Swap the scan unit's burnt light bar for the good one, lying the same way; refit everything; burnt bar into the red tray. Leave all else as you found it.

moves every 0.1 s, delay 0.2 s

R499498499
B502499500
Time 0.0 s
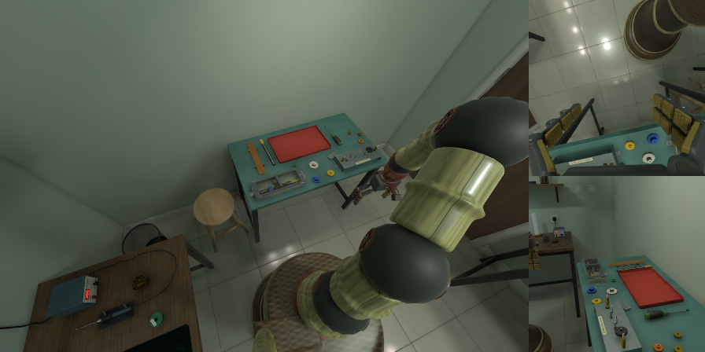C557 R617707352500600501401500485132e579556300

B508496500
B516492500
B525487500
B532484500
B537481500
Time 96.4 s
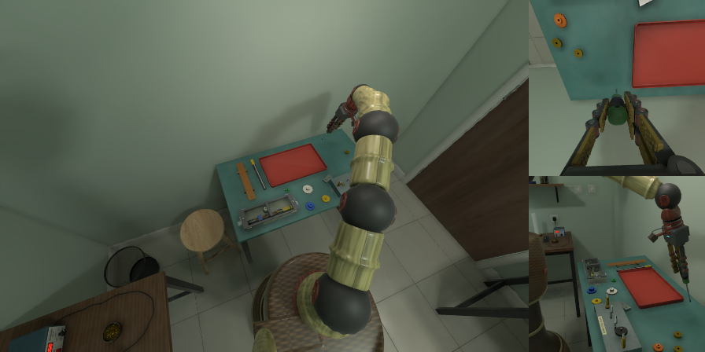C557 R595699460489595529406500465031e572598345

hold
R500514498
R501528496
R502533493
R503522490500501499500
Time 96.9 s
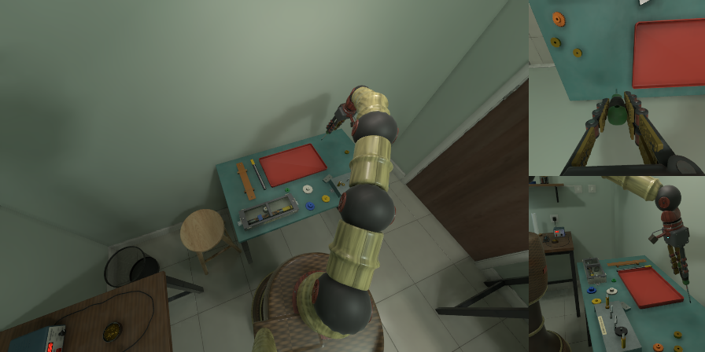C557 R595702461489595529406500465031e572599346

R505514483498500498500
R507515474495500498500
R508521471491500497500
R508525472489500496500
R507529473487500496500
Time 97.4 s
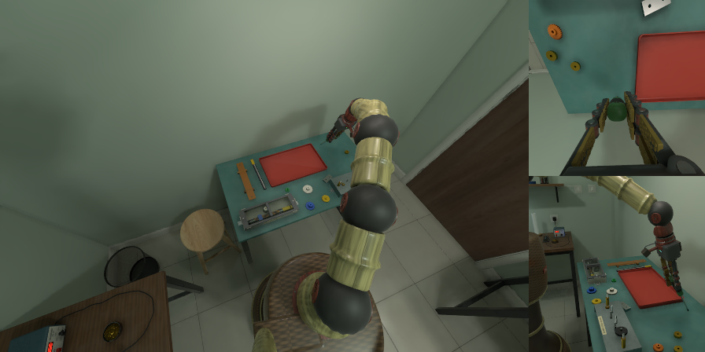C557 R599713454491596527406501465032e574601346

R506530475488500496500
R506530478489500496500
R505531480490500496500
R504532484492500497500
R503532487494500497500
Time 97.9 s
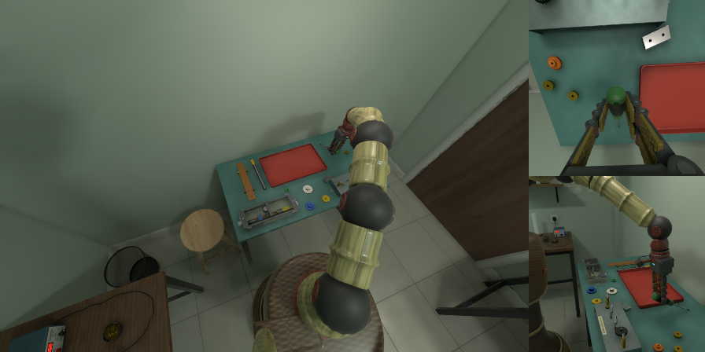C557 R603728442497600509406500465032e575608347

R502529491496500498500
R500525493
R500515495497499499500
R499506496
hold
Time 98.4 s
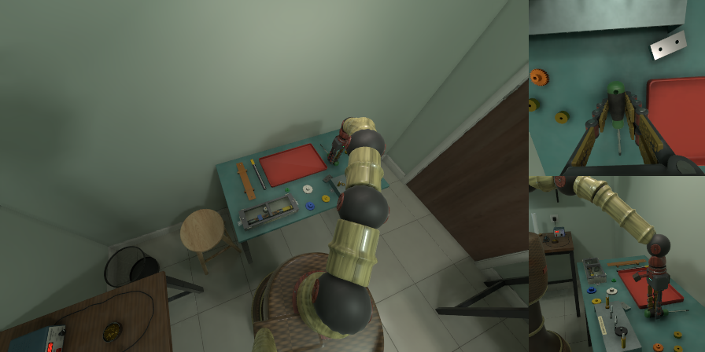C557 R604743438499600503406500466031e575619350

hold
R498501497499500500512
hold
hold
hold
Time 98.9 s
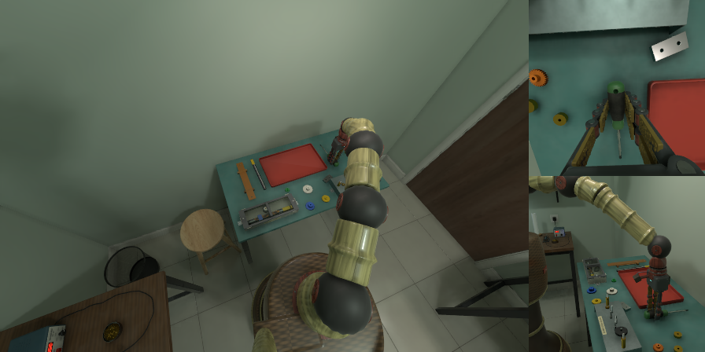C557 R604744438500600501406500465031e575621351

hold
hold
hold
hold
hold
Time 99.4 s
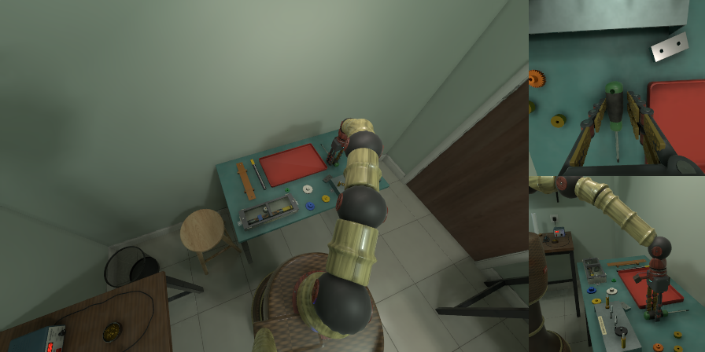C557 R604745437500600500406500465043e575622351

hold
hold
hold
R499497498
R499496498
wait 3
R499478498
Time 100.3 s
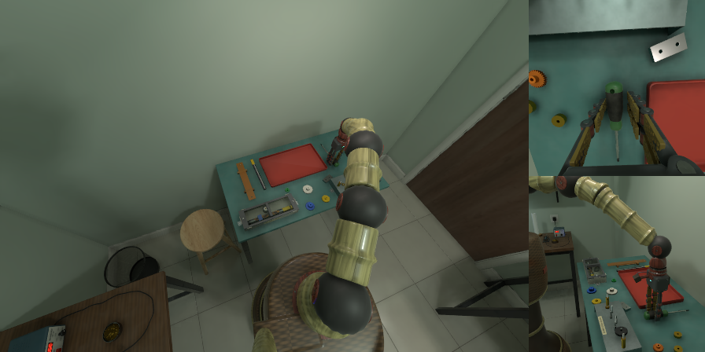C557 R604744437500600500406500465043e575621351

R496460495500500500491
R482451485
R465461470
R453475461
R448486458
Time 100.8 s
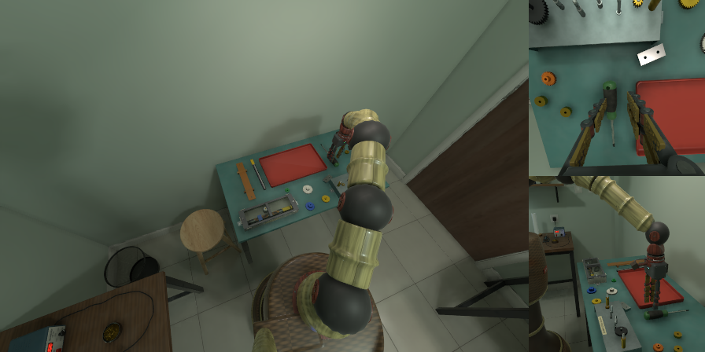C557 R599731433500600501406500465041e573609347

R446495455
R447495456
R447494455
R446493454
R446493454
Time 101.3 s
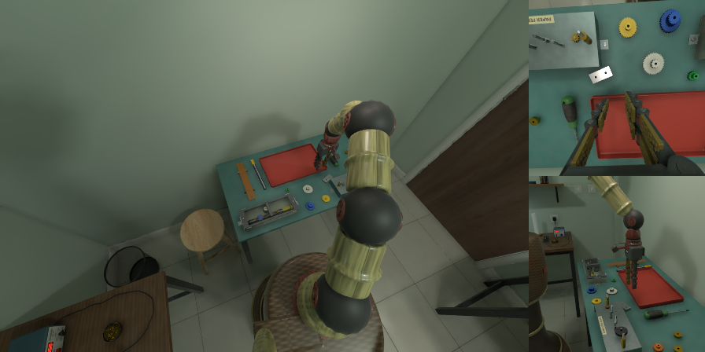C557 R574725412500600501406501465034e560585338

R446494455
R446494456
R446495455
R447495455
R447494455
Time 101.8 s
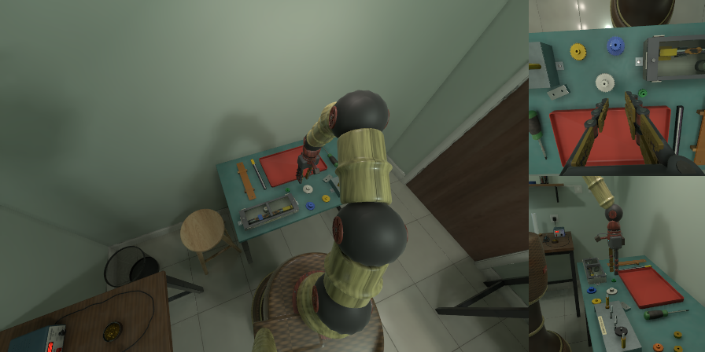C557 R546723390501600501406501465034e545571327

R447494456
R447494456
R448495456
R449495457
R456495463
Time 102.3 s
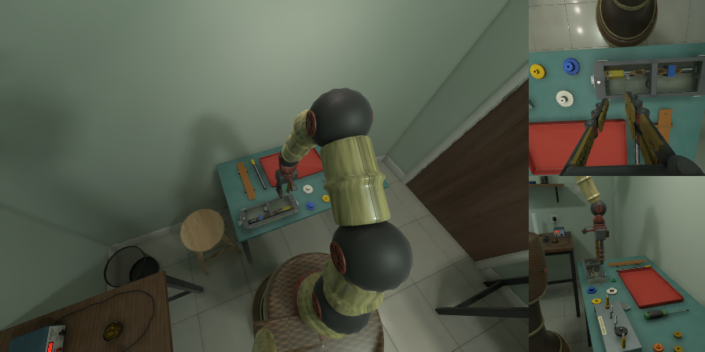C557 R519721367501600501406501465034e531563315

R466496471
R481497484
hold
R500498501500500501500
hold
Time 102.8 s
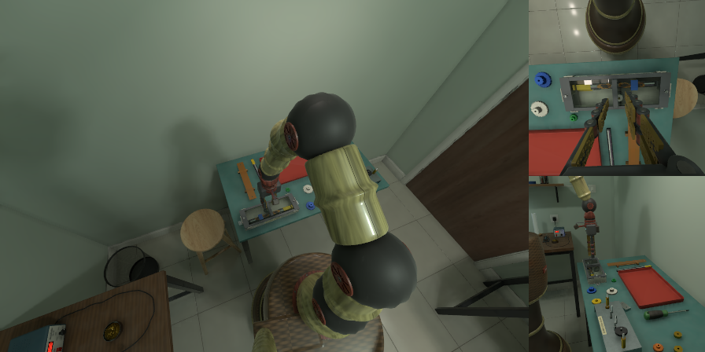C557 R502720353501600500406501465034e520559307

hold
hold
hold
R502499500
hold
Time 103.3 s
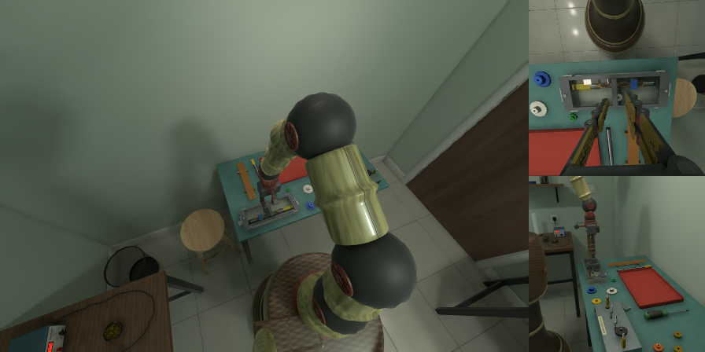C557 R502719353500600500406500465034e520559306

R502499500
hold
hold
R503515499
R505532498
R505538497
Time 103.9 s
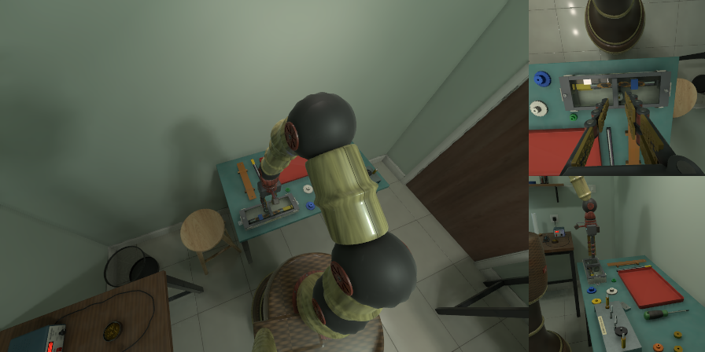C557 R502720353500600500406500465034e520559306

R502530499
R501516498
hold
hold
hold
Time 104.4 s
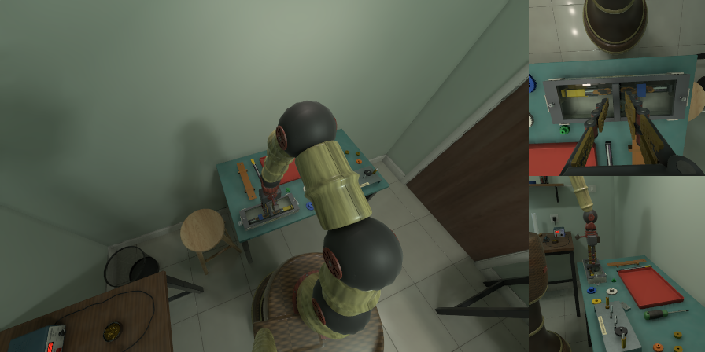C557 R504735353500600500406500465034e517569315

R501499500500500500474
hold
hold
hold
hold
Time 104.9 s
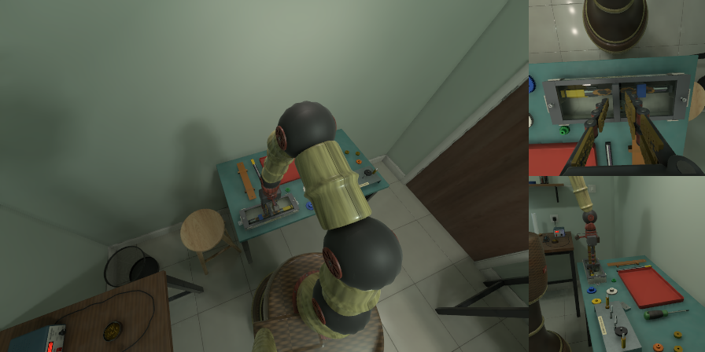C557 R504735353500600500406500465034e517569315

hold
hold
hold
hold
hold
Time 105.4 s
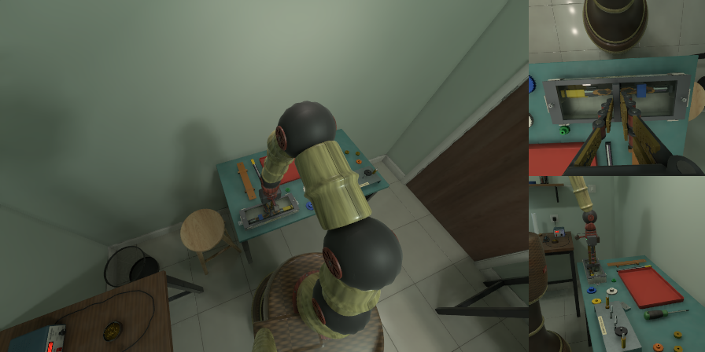C557 R504735353500600500406500465014e517569315

hold
hold
R500494499
R500491499
hold
R501495499
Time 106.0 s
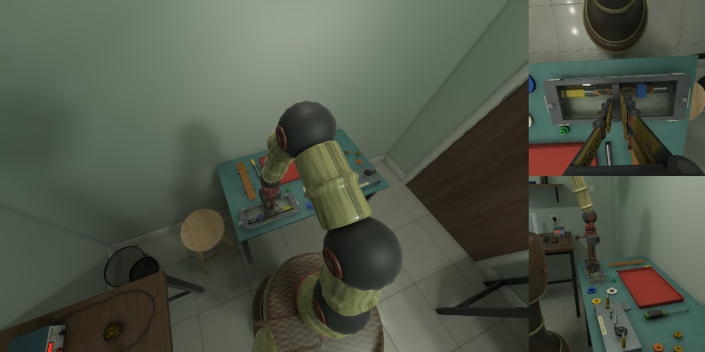C557 R504734353500600500406500465014e517569315

hold
hold
R501498500
R501495500
R501480500
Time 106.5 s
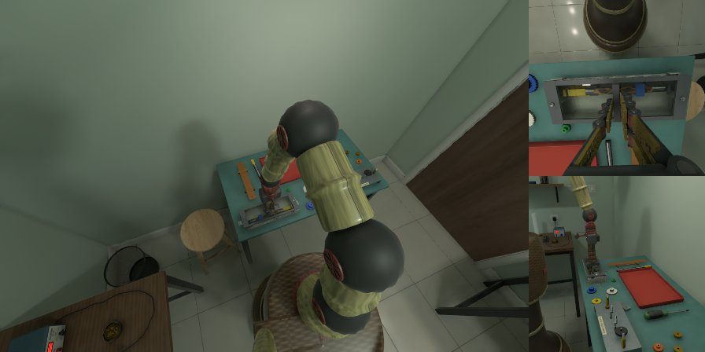C557 R503733353500600500406500465014e518567314

R502465502
R508457512
R516463524
R524479537
R528496544
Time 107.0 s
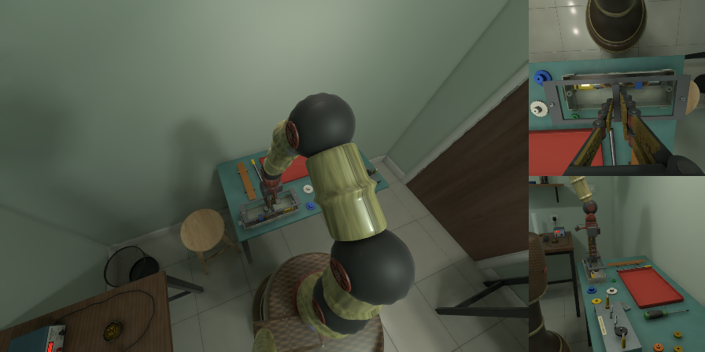C557 R505720357500600501406500465014e521560309

R529505547
R529505548
R529504546
R529504546
R529504546
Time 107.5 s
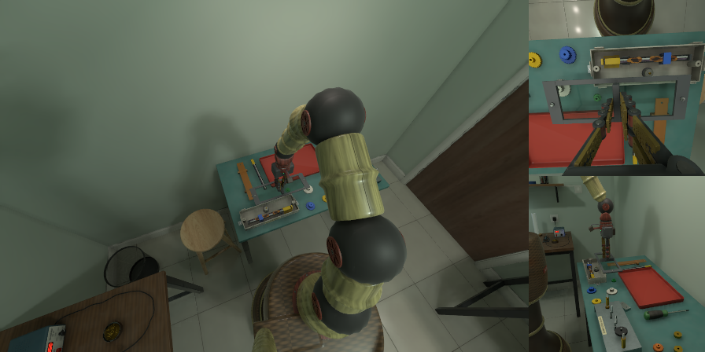C557 R519719379500600499406499465014e529564317

R530505547
R530505547501499500500
R529505547
R529504547
R528505545
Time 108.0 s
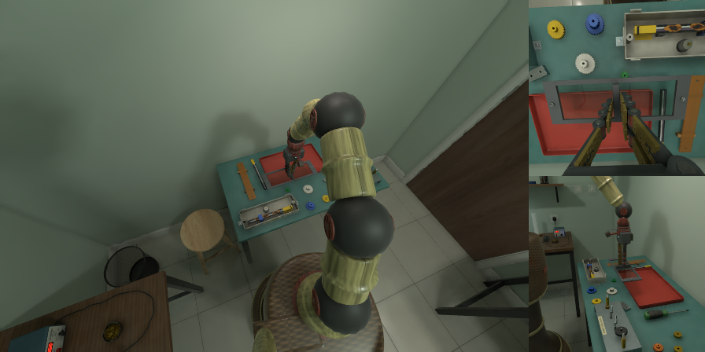C557 R534722403499600499407499464014e537575331

R522512535
R515519523
R507514510501500499500
R502504502
hold
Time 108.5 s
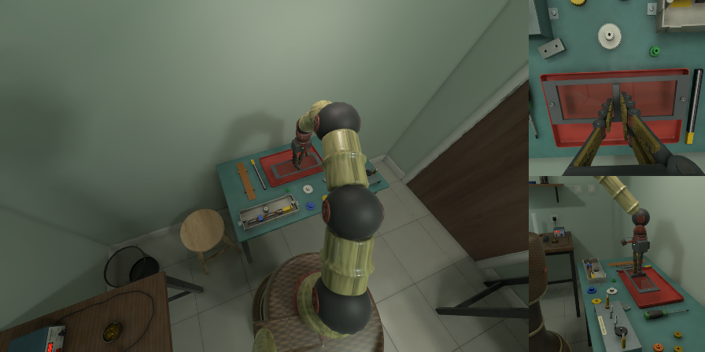C557 R545730421500600499407499464014e543589342

hold
R499498499
hold
R499498500
R499498499
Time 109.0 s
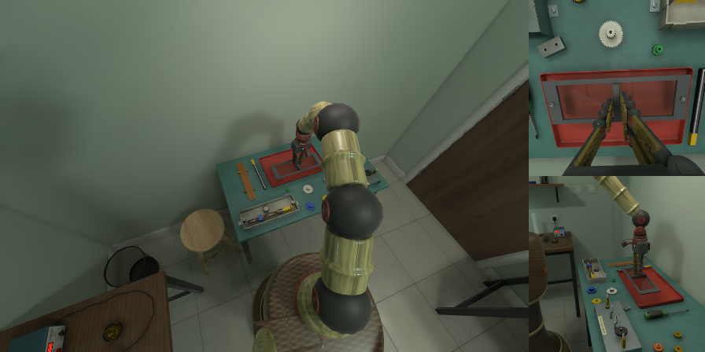C557 R545730421500600500407500464014e543590343

R499498499
hold
hold
R501511500
R501523501
R501526500
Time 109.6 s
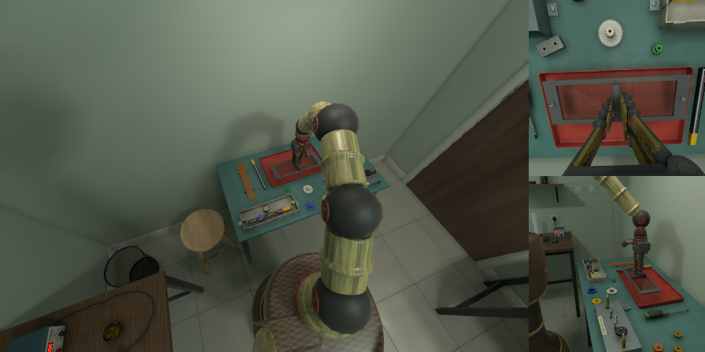C557 R544730422500600500407500464014e543591343

R501517501
R500511499
R500508498
R500503498
hold
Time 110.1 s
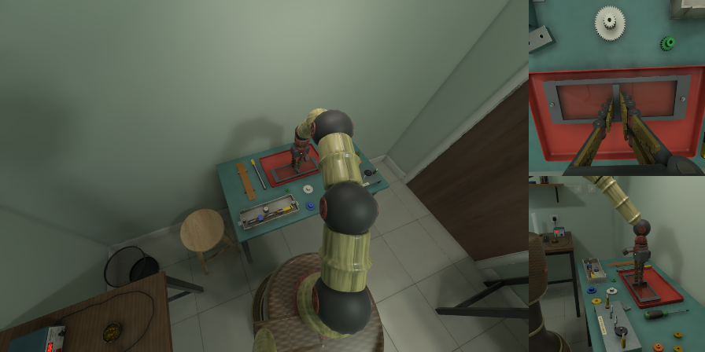C557 R545741422500600500407500464014e543599346

R500500499
hold
R500501499500500500520
hold
hold
hold
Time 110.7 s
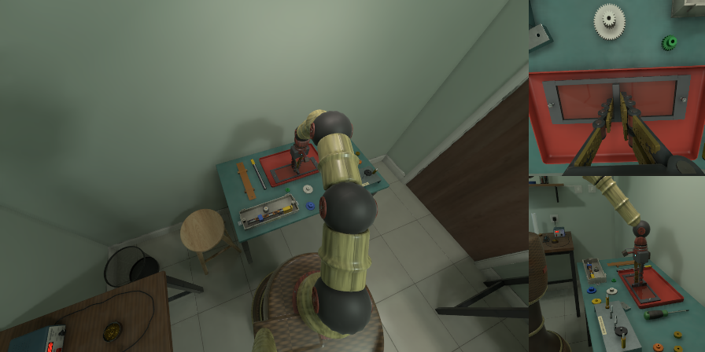C557 R545742423500600500407500464014e543600347

hold
hold
hold
hold
hold
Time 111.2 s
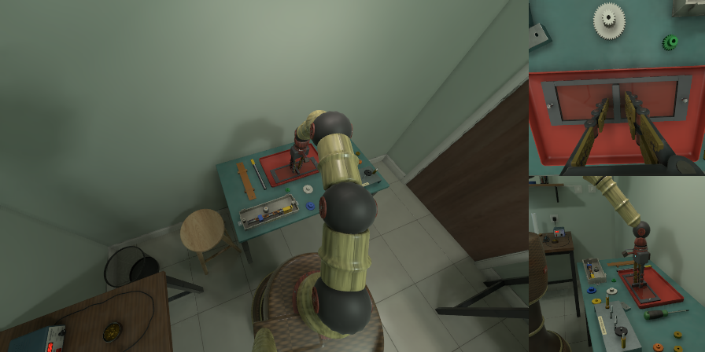C557 R545743422500600500407500464034e543600347

hold
hold
hold
R501497498
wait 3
R499481499
R497465495
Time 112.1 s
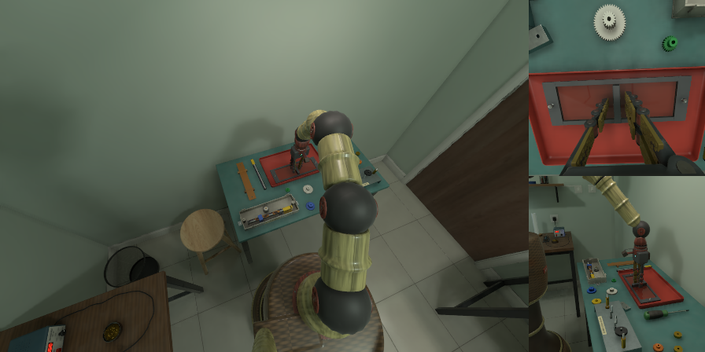C557 R545742422500600500407500464034e543599347

R488458482
R478467464
R470480454
R467491450
R465498447
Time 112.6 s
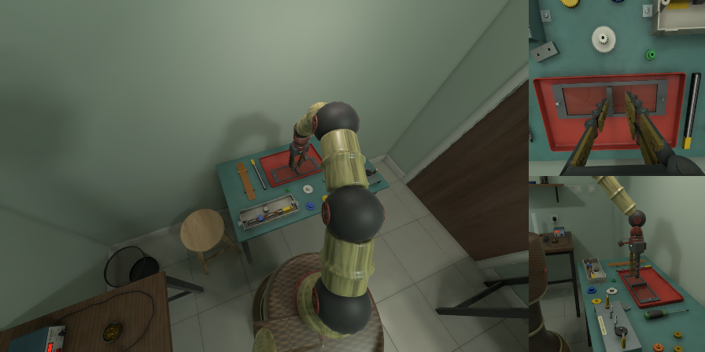C557 R540729415500600501407500464034e540586339

R465497448
R466497447
R466497447
R466498447499501501500
R466498447
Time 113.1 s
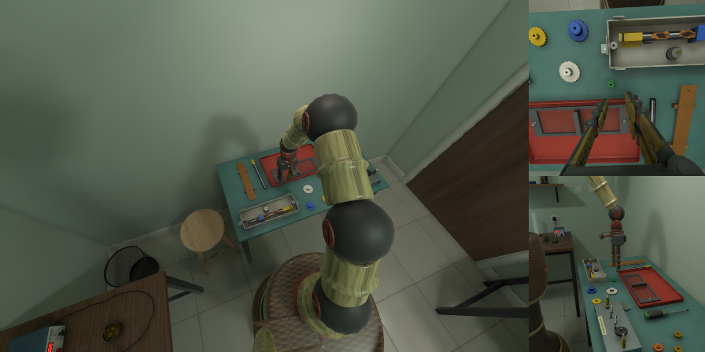C557 R523727389501600501407501464034e531573327

R466497447
R466497448
R466497448
R468497450
R473497457
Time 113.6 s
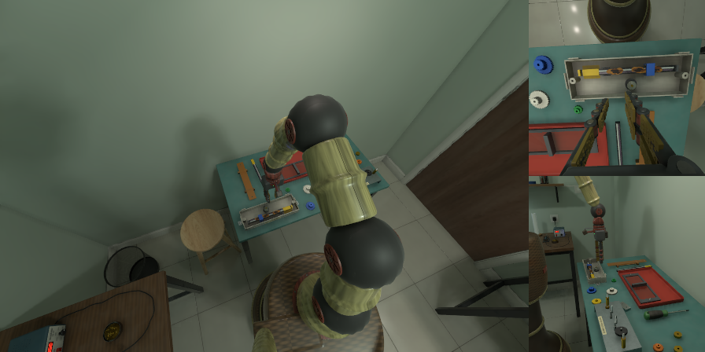C557 R505726363501600500406501465034e520565314

R479498468500500501500
R489499482
hold
hold
R501498500
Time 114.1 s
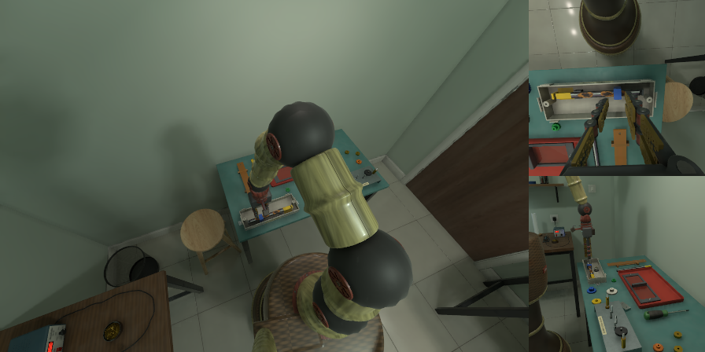C557 R493726344501600501406501465034e513562305

R501501499
R501514499
R501527499
R501530499
R501523499
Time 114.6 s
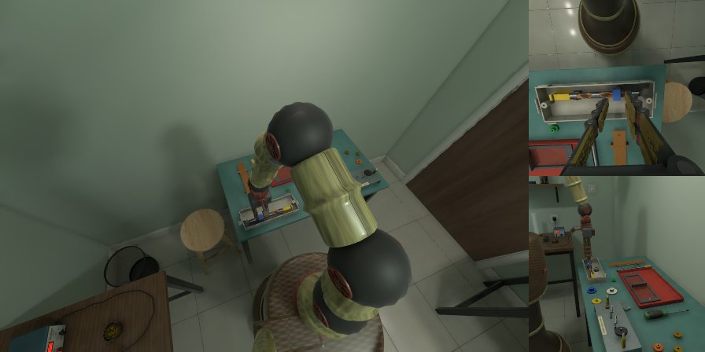C557 R492728344500600500406500465034e512563307

R501512499
hold
hold
R501498499500500500500
hold
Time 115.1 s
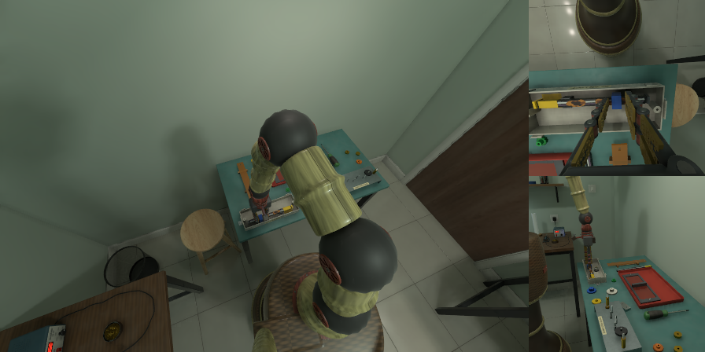C557 R492739344500600500406500465034e509571312

R501499500500500500466
hold
hold
hold
hold
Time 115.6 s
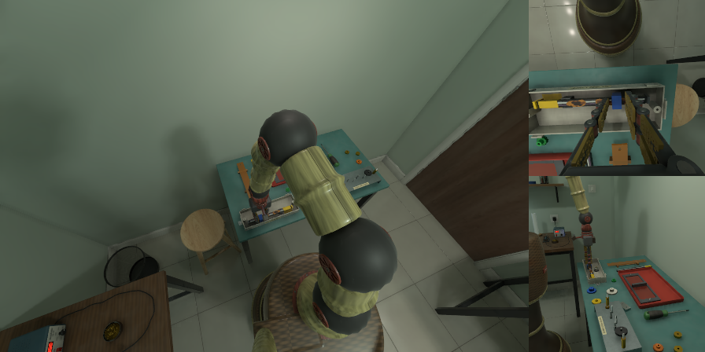C557 R492739344500600500406500465034e509571312

hold
hold
hold
hold
hold
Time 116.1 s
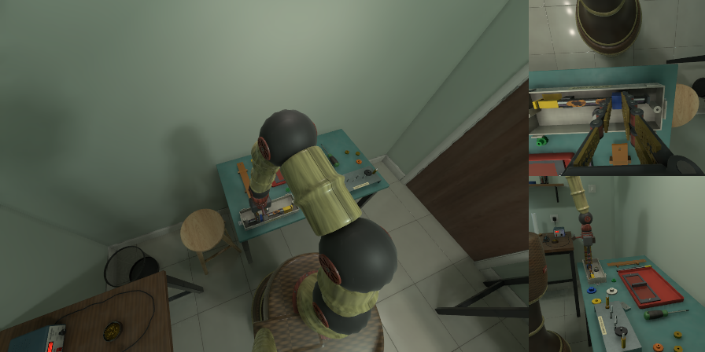C557 R492739344500600500406500465020e509571312

hold
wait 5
R501493500
R501488500
R501483500
R501484499
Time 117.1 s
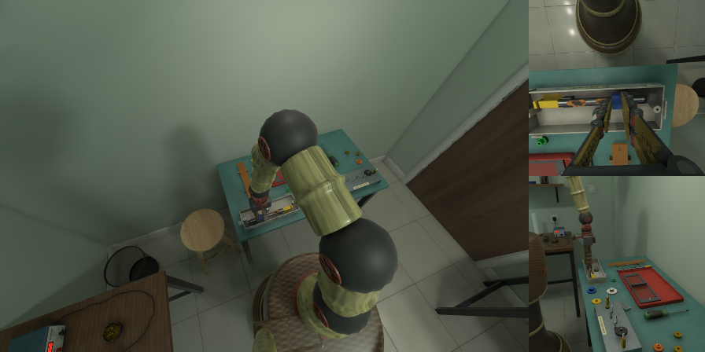C557 R493737344500600500406500465019e509571312

R501485499
R501486499
R501491500
hold
R502499499
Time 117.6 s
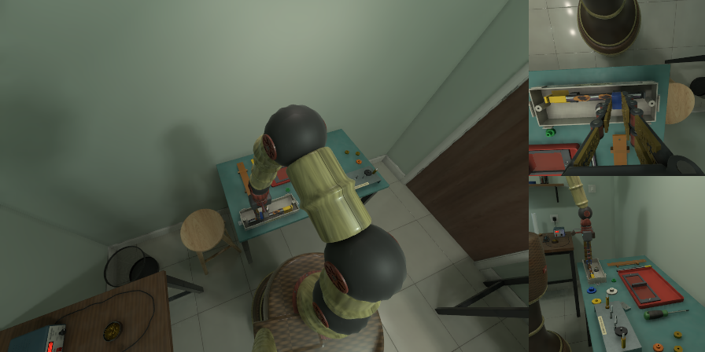C557 R492730344500600500406500465019e511565308

hold
R501498499
hold
R493498503
R480499509
R472504513
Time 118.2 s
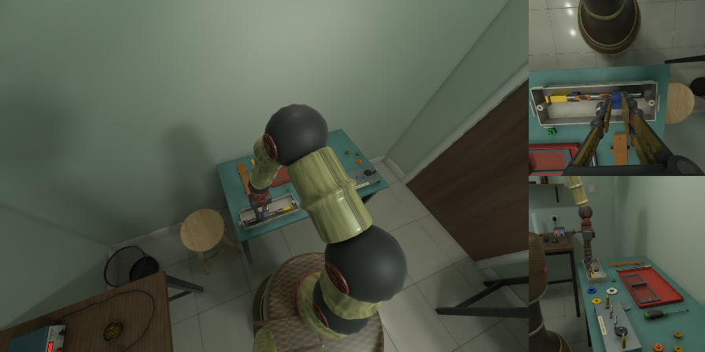C557 R493730344500600500406500465019e511565308

R474512512
R484518507
R494518502
R500513499
hold
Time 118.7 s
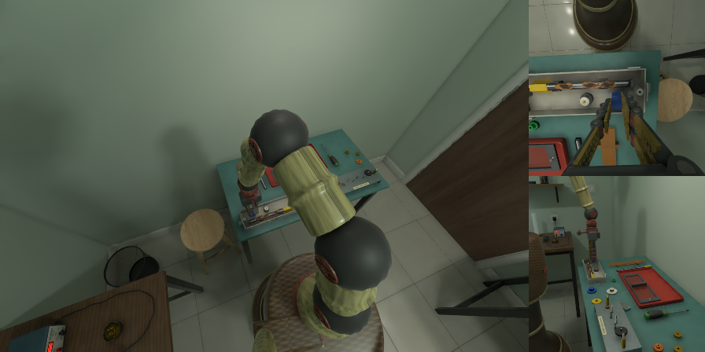C557 R482735349501600500406501465019e505571312

hold
hold
hold
R501499500500500500513
hold
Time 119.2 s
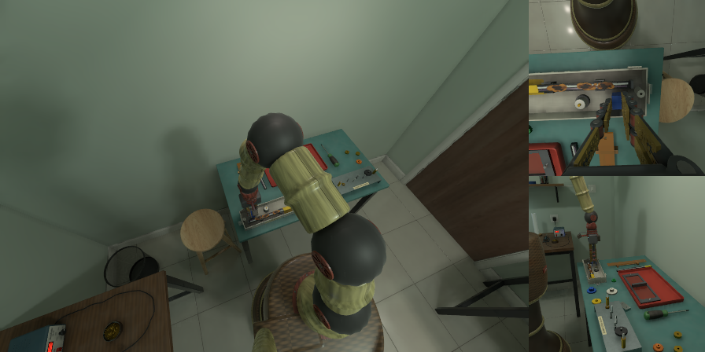C557 R481739349500600500406500465019e503574313

hold
hold
hold
hold
hold
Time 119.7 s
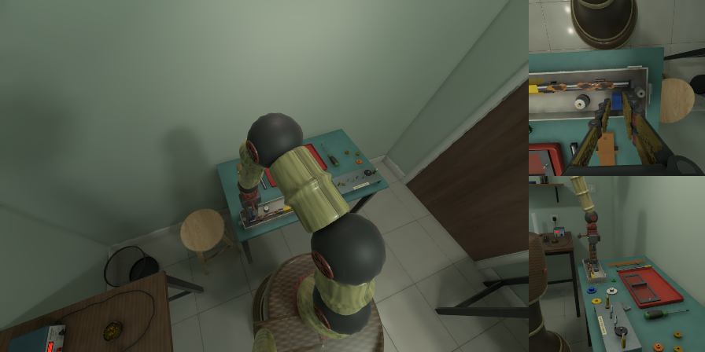C557 R481739350500600500406500465028e503574313

hold
R502481499500502500500
R504466499500506500493
R513464501501519501500
R523477499500534500500
R529489500499543500500
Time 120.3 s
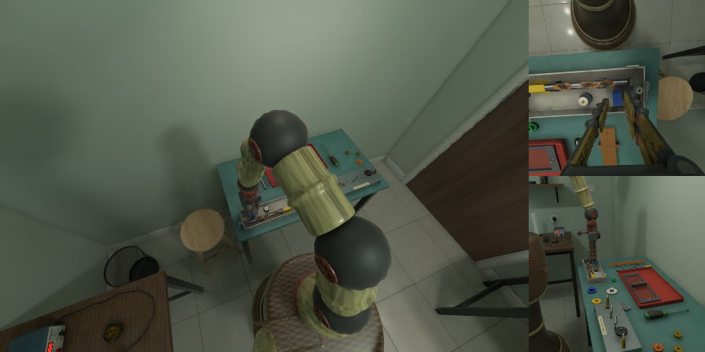C557 R482732349500600500405500469033e506569310

R529496501499545499500
R529499501500544499500
R528498501501544499500
R529498499501545500500
R529499499500545500500
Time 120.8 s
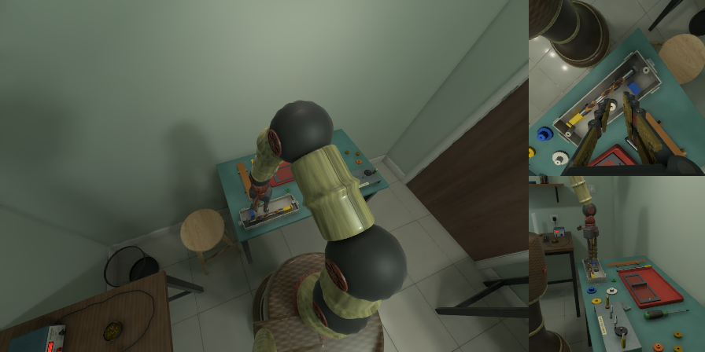C557 R495727350500600499407500537025e514564309

R528499500500542499500
R524498501500537499500
R515498500500523499500
hold
hold
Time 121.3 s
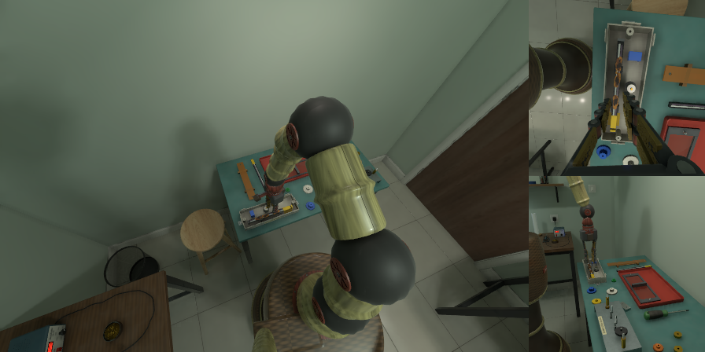C557 R508727351500600500458500591025e522563310

hold
R501516500
R501532500
R501537499
R501528500
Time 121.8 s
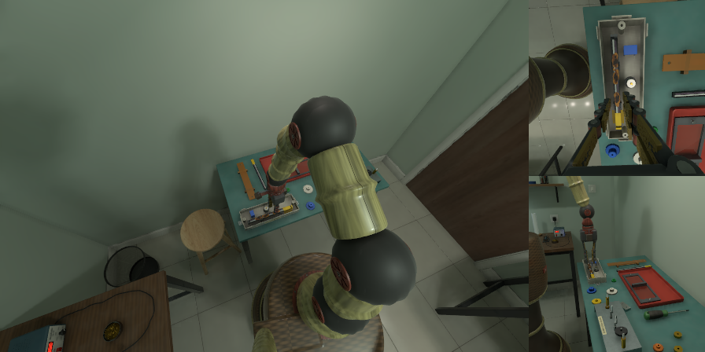C557 R509729351500600500465500594026e522564311

R501514498
R501504497501500501500
hold
hold
R501498500500500500486
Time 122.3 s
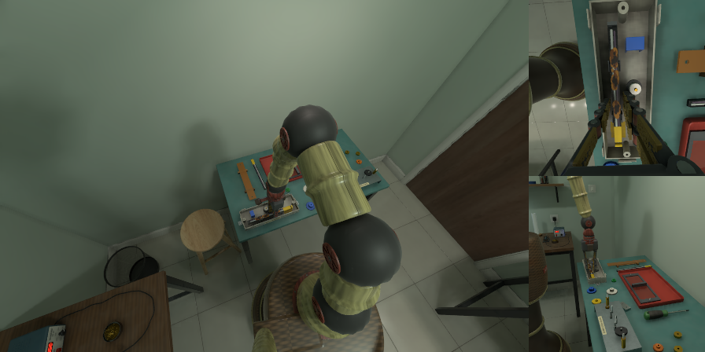C557 R509741350500600500465500594026e520573318

hold
hold
hold
hold
hold
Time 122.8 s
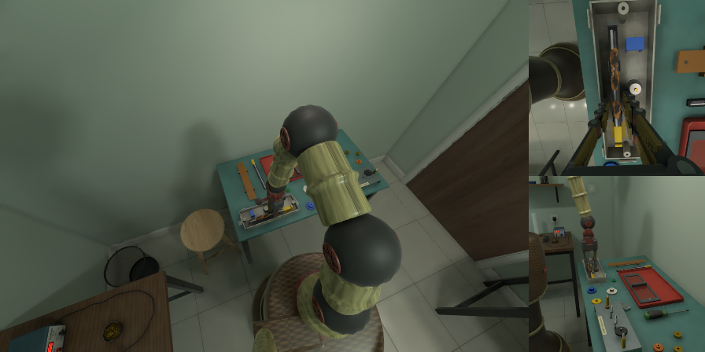C557 R509741351500600500465500594026e520573318

hold
hold
R501499499500500500495
R501499499500500500504
hold
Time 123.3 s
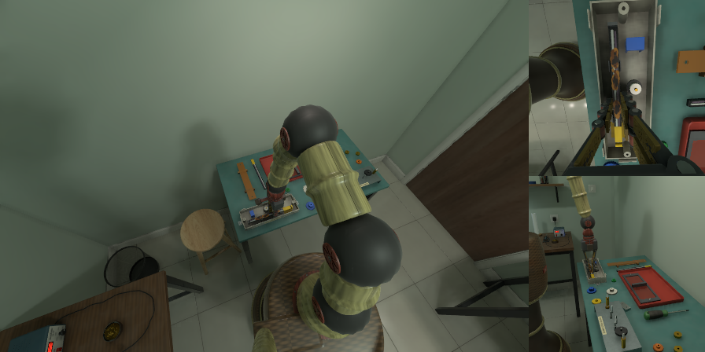C557 R509741351500600500465500594016e520573318

hold
R501480500
R502462503
R507454518
R514462534500500500500
